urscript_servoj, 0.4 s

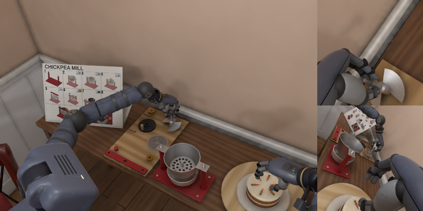R joints 92 53 -79 66 140 -82 -71, 584 -263 228, 3 34 -94, 7 94 34, 36, tips 15 21 124, 24 73 126, 6 72 125, -10 40 66, -21 39 60. L joints 78 41 -73 64 73 -58 8, 720 286 81, 0 0 -100, -96 26 0, 12, tips 15 -33 125, 24 -59 126, 6 -62 125, -10 -40 66, -22 -39 59. Torso joints 566. Camera -11 -473 1096, 49 56 -67, 70 -71 -9
servoj([1.6007, 0.9223, -1.3862, 1.1517, 2.4431, -1.4318, -1.2412]) # right
rq_move(159) # right
set_thumb([0.015, 0.021, 0.124]) # right
set_index([0.024, 0.073, 0.126]) # right
set_middle([0.006, 0.072, 0.125]) # right
set_ring([-0.010, 0.040, 0.066]) # right
set_little([-0.021, 0.039, 0.060]) # right
servoj([1.3615, 0.7081, -1.2738, 1.1231, 1.2746, -1.0038, 0.1389]) # left
rq_move(223) # left
set_thumb([0.015, -0.033, 0.125]) # left
set_index([0.024, -0.059, 0.126]) # left
set_middle([0.006, -0.062, 0.125]) # left
set_ring([-0.010, -0.040, 0.066]) # left
set_little([-0.022, -0.039, 0.059]) # left
set_torso([0.566])

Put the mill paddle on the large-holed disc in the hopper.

servoj([1.6005, 0.9206, -1.3865, 1.1492, 2.4431, -1.4323, -1.2419]) # right
set_index([0.023, 0.073, 0.126]) # right
set_middle([0.005, 0.072, 0.125]) # right
servoj([1.3499, 0.7051, -1.2738, 1.1171, 1.2706, -0.9911, 0.1364]) # left
rq_move(241) # left
set_thumb([0.015, -0.034, 0.124]) # left
set_index([0.024, -0.055, 0.125]) # left
set_middle([0.006, -0.054, 0.125]) # left
set_little([-0.021, -0.039, 0.060]) # left
